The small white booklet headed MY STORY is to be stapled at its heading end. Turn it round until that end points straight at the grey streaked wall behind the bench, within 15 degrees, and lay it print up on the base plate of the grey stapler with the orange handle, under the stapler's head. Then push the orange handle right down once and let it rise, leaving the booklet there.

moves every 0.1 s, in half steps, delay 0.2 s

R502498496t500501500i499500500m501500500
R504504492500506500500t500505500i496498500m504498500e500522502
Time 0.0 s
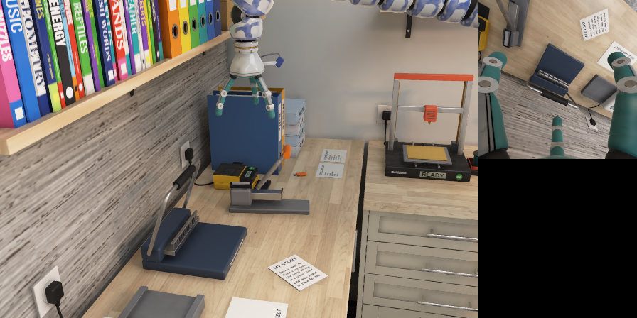C522 R503592564500600500473500404142t500418647i571541647m429541647e569514570

R511518484500514500500
R519540475500530500500t500504500i496498500m504498500
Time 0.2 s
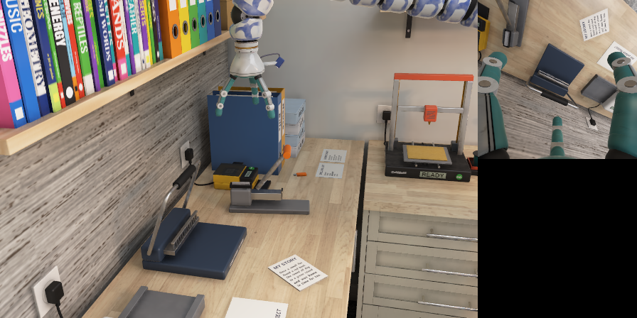C522 R503592564500600500473500404142t500419647i570541647m430541647e569514570

R527562463500546500500t500501500i499500500m501500500
R536588451500564500500t500510503i486492504m514492504
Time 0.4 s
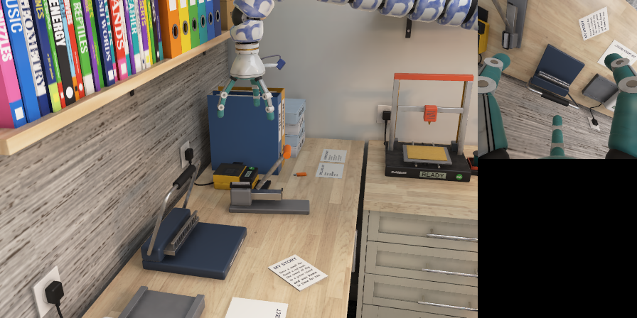C522 R503593564500600500470500404140t500422647i567539647m433539647e569517570

R544610438500580500500t500502500i499499500m501499500
R545614434500584502500t500513502i481489503m519489503
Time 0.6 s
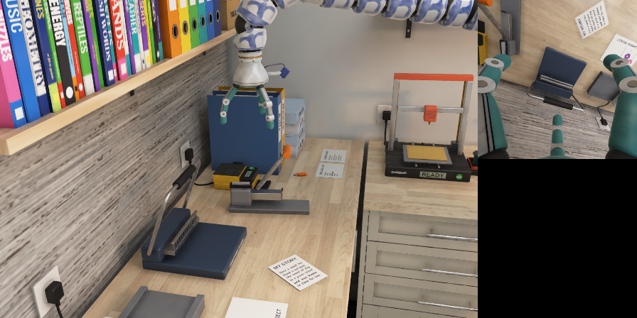C522 R506599560500600500456500410137t500424647i566538647m434538647e571520569

R542608438500578502500t500497498i505503498m495502498
R538596445500570502500t500509501i488493501m512493501
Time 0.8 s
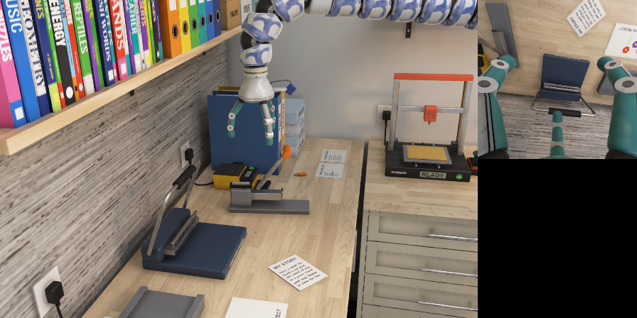C522 R509609555500600500436500423124t500429648i560535649m440535649e573523567

R532582453500560500500t500493498i510506497m490506497
R528566461500548500500
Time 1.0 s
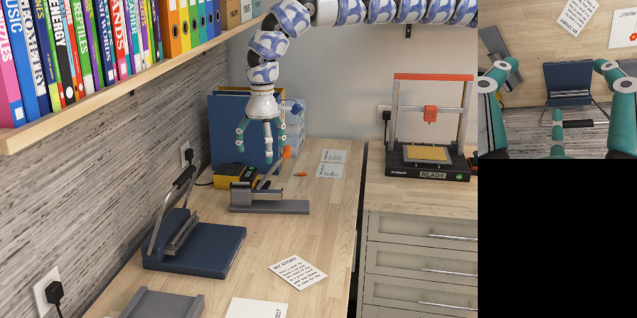C522 R513618550500600500420500440117t500431648i556533649m444532649e575527564

R519550467500538502500
R519542473500532502500
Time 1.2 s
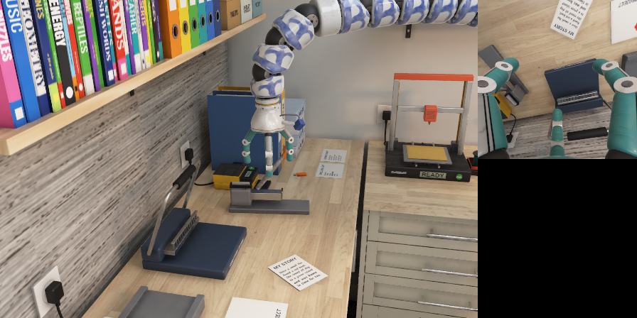C522 R515624547500600500412500452112t500433648i554531649m446531649e576530561

R519542473500530500500i502501499e518578507
R517540473500528500500t500499500e512560500
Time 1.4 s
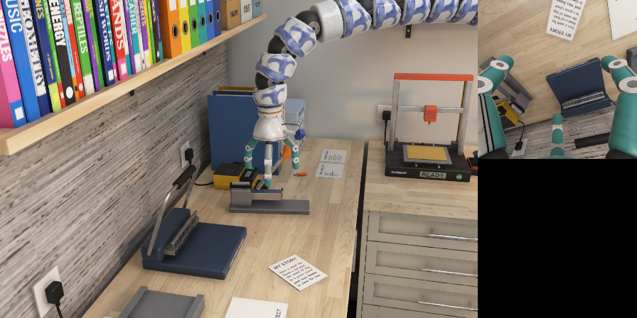C522 R517630544500600500406500465131t500426647i563537647m437537647e576531558

R515542473500530500500m499500500e506542492
R523558469500542500500e497516470
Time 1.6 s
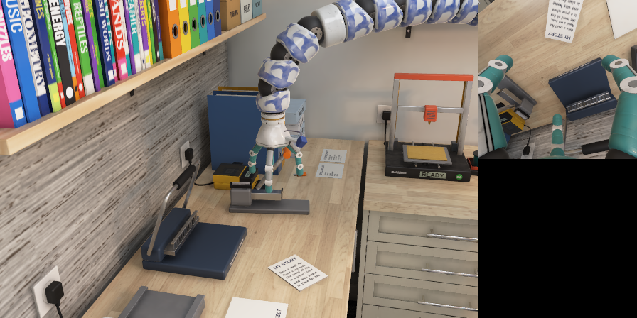C522 R518633542500600500404500472132t500426647i564537647m436537647e577533557

R532574457500554500500e492506450
R538592445500568500500
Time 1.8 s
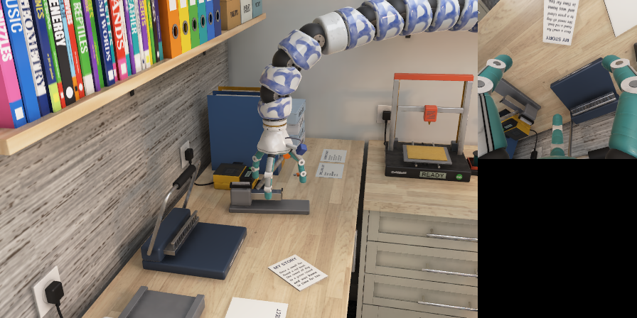C522 R519637540500600500402500481133t500425647i564537646m436537647e578538557

R547608434500580502500
R553618426502588502500
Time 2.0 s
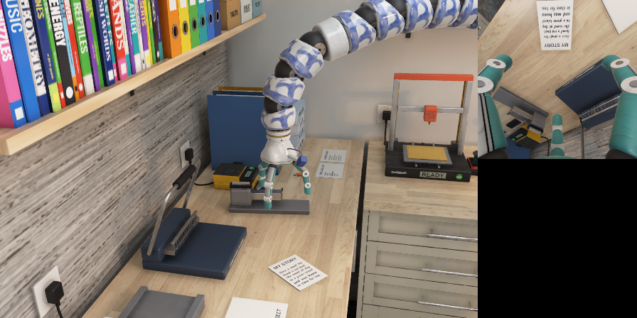C522 R522644536500600500400500497134t500425647i564537646m435537647e577538553

R559624422502592500500
R561618422502590500500e488552403
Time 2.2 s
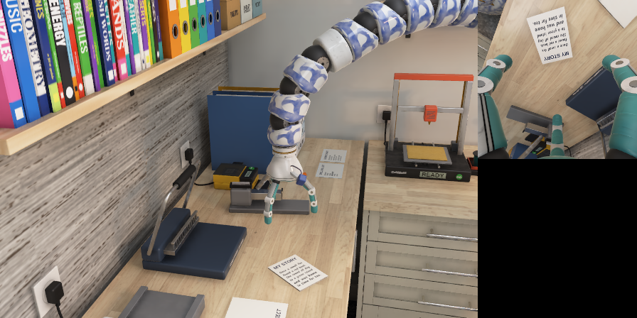C522 R526654531500600499402501521134t500425647i564537646m435537647e576540547

R557604428502582502500e497556420
R550588438502570502500e504556440
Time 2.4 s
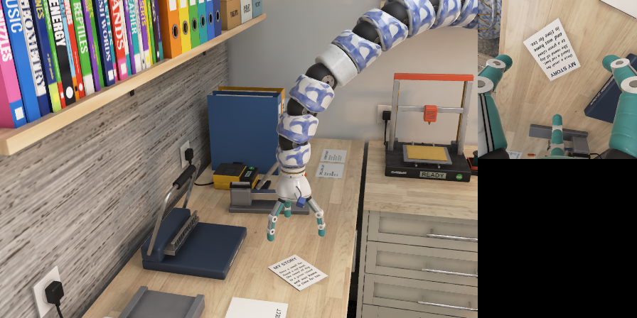C522 R530664524500600499412501547134t500425647i564537646m435537647e575544539

R542566452502552502500e510550460
R531546463500538500500e505536474
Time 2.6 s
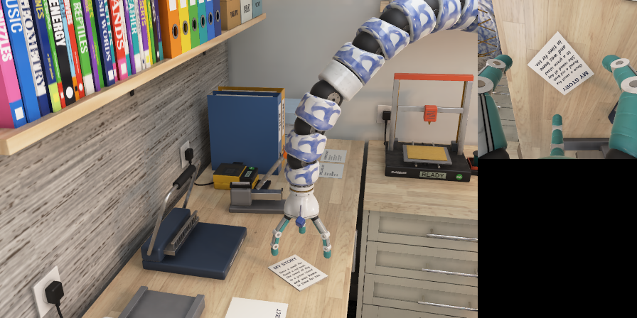C522 R534672520501600499422501563134t500425647i564537646m435537647e574549532

R519526479500522500500e502524488
Re500508494
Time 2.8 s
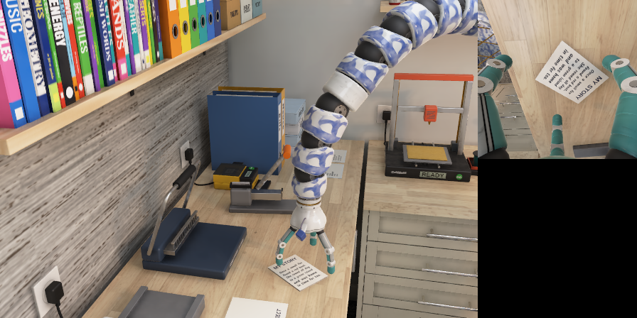C522 R538679515500600500436500577134t500425647i564537646m435537647e575553528

hold
R502498498
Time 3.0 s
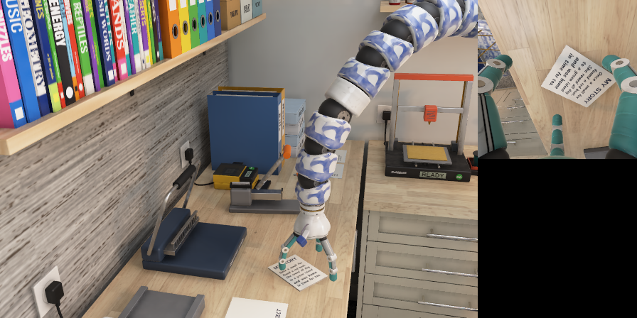C522 R540681513500600500441500581134t500425647i564537646m435537647e575556526

hold
hold
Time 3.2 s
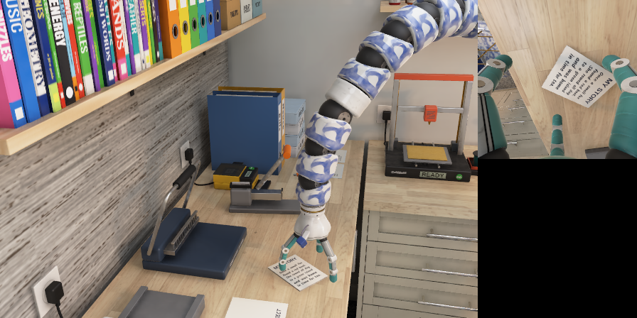C522 R540682513500600500442500581134t500425647i564537646m435537647e575556526

hold
hold
hold
R502496498
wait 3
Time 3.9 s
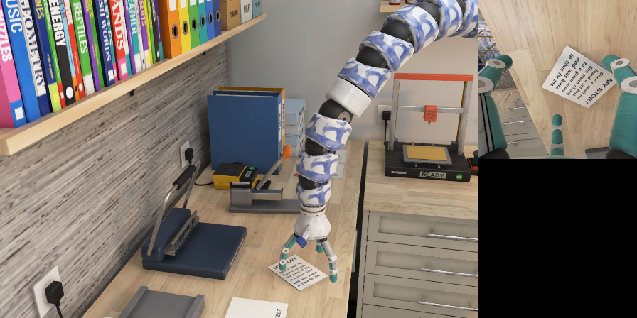C522 R540682513500600500442500581134t500425647i564537646m435537647e575556526

R502516498
R502532500e494534512
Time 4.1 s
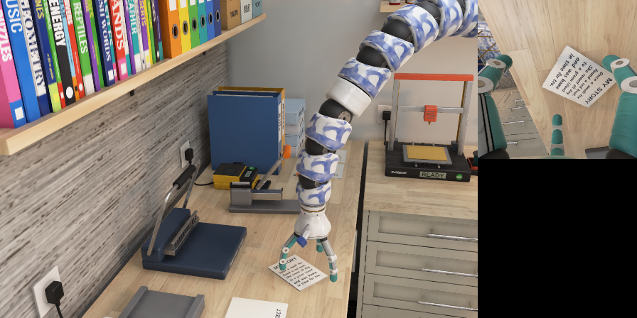C522 R540681513500600500442500581134t500425647i564537646m435537647e576556526

R502548500e497550520
R502550500500500502500e497552516
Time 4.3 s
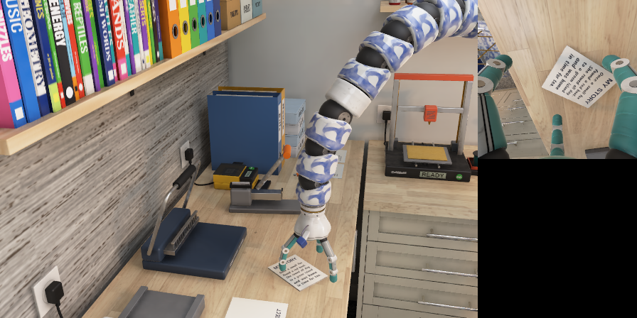C522 R540683513500600500442500581134t500425647i564537646m435537647e575556526

R506546498e500548512
R504534500e502536512
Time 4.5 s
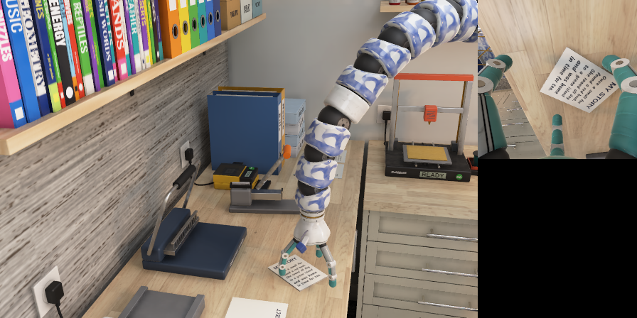C522 R540686513500600500442500581134t500425647i564537646m435537647e575560527

R502518498e502528510
R502508498
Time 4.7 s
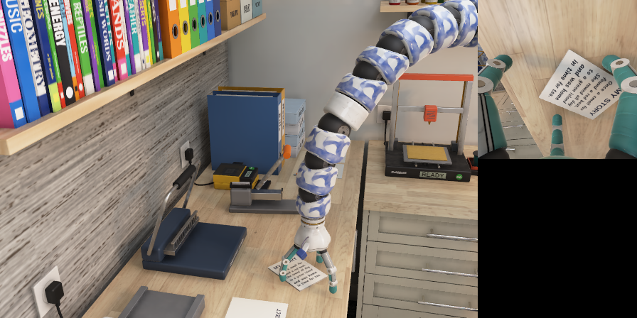C522 R540691513500600500442500581134t500425647i564537646m435537647e575564528

hold
hold
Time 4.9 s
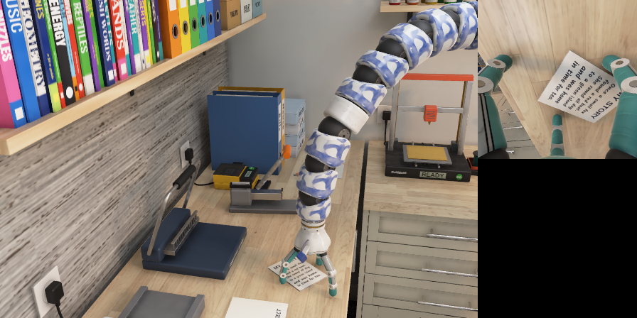C522 R540692513500600500442500581134t500425647i564537646m435537647e575567529

hold
Ri488493501m511494501
hold
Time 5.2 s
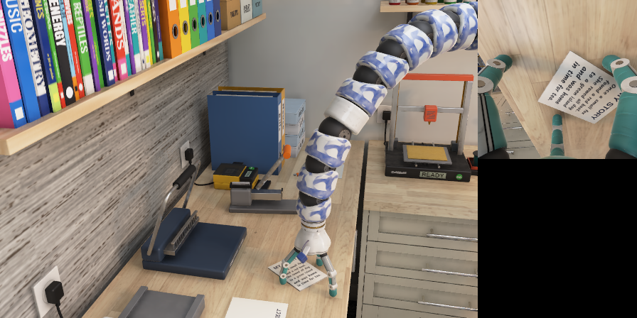C522 R540693513500600500442500581134t500425647i564537646m435537647e575567529

Ri488493501m511494501
Ri491494499m509495499
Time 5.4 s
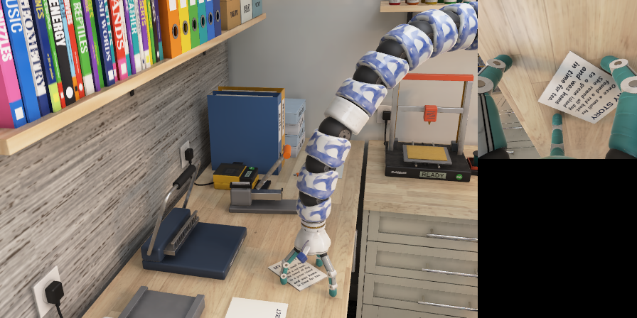C522 R540693513500600500442500581131t500425647i563536647m437536647e575567529

Ri491494499m509495499
Ri489494499m511494499
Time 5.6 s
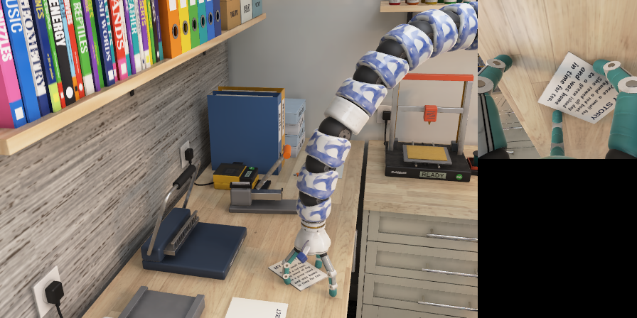C522 R540693513500600500442500581117t500425647i553531647m445532648e575567529

Ri487493498m512494498
Ri485494498m515494498
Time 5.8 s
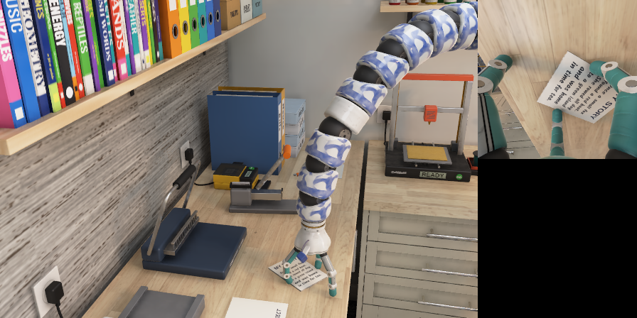C522 R540692513500600500442500581111t500425647i550528646m449529647e575567529

Ri482496498m518494498
Ri480499499m522496499
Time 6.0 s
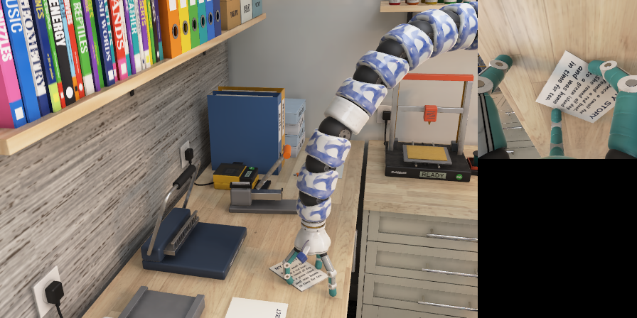C522 R540693513500600500442500581110t500425647i550525646m449527646e575567529

hold
hold
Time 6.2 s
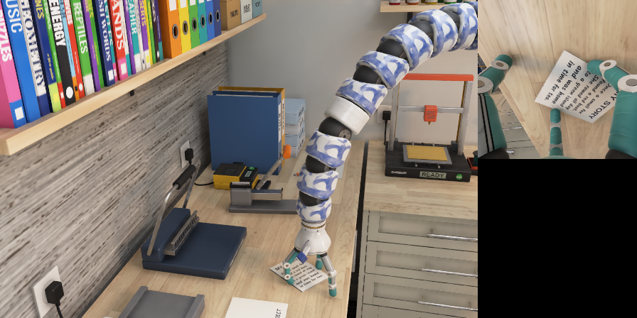C522 R540693513500600500442500581109t500425647i550524646m449525646e575567529

R502486498
R502472498
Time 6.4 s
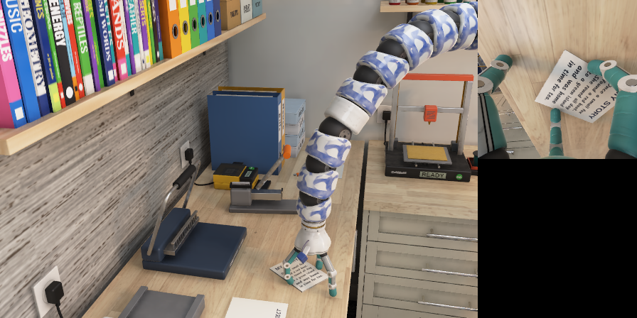C522 R540693513500600500442500581109t500425647i550525646m449526646e575567529

R502458498
R502456500
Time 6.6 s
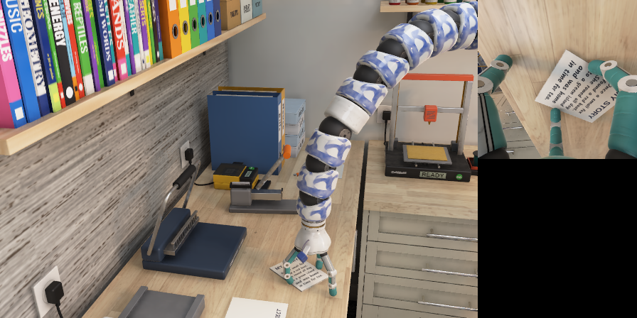C522 R540692513500600500442500581110t500425647i550526646m449525646e575567529

R500468500
R500482500
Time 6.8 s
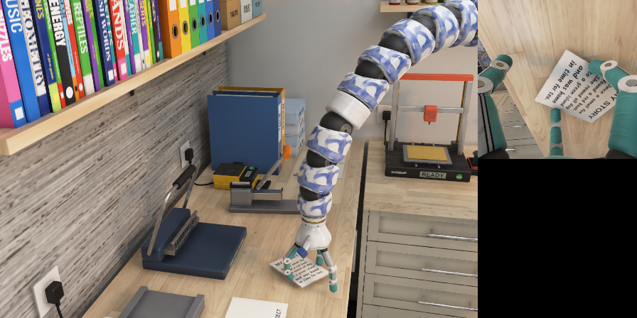C522 R540688513499600500442500581110t500425647i550526646m449525646e576564529

hold
hold
